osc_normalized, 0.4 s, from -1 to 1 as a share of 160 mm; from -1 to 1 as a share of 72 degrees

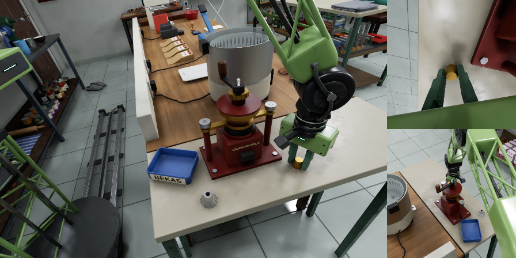R 1011 -110 5, 0 0 -100, -66 75 0, 26. Base. Camera 788 -480 461, -8 78 -62, 99 0 -13

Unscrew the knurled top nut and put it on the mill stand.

[0.000, 0.001, -0.009, 0.000, 0.000, 0.000, 0.65, 0.000, 0.000, 0.000]
